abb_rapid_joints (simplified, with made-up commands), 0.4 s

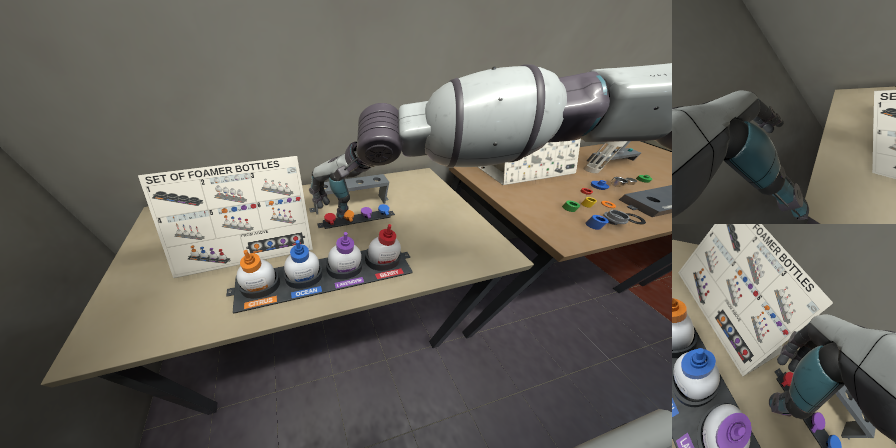R joints 135 53 -113 120 69 -49 47, 684 -128 188, 0 -1 -100, 87 50 -1, 48, tips 22 24 153, 33 92 154, 9 92 155. L joints 5 107 41 121 76 -92 81, 604 460 402, -1 0 -100, -73 -68 1, 119, tips 21 14 152, 30 -130 154, 6 -130 154. Torso joints 440. Base. Head -14 44. Camera 215 -21 579, 70 -18 -69, -25 -97 0
T_ROB_R: MoveAbsJ [135.1,52.9,-113.1,119.9,68.6,-49.4,46.5], v10, fine, tool0;
T_ROB_R: g_MoveTo 48.1;
T_ROB_R: Set_thumb [21.8,23.6,153.2];
T_ROB_R: Set_index [33.5,92.2,154.5];
T_ROB_R: Set_middle [8.5,92.1,154.8];
T_ROB_L: MoveAbsJ [4.9,106.9,40.9,121.2,76.3,-92.2,81.4], v10, fine, tool0;
T_ROB_L: g_MoveTo 119.0;
T_ROB_L: Set_thumb [21.4,13.6,151.9];
T_ROB_L: Set_index [29.9,-129.6,153.6];
T_ROB_L: Set_middle [5.8,-130.1,154.5];
Set_torso [440.1];
Set_base [0.0,0.0,0.0];
Set_head [-14.4,43.6];

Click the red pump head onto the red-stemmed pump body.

T_ROB_R: MoveAbsJ [130.6,54.2,-112.8,105.1,95.9,-39.9,-2.1], v200, fine, tool0;
T_ROB_R: g_MoveTo 47.7;
T_ROB_R: Set_thumb [21.8,24.0,153.2];
T_ROB_R: Set_index [33.5,92.0,154.4];
T_ROB_R: Set_middle [8.5,92.8,154.8];
T_ROB_L: MoveAbsJ [5.1,107.1,41.1,121.0,76.6,-92.3,81.3], v10, fine, tool0;
Set_torso [437.6];
Set_base [0.0,0.1,0.0];
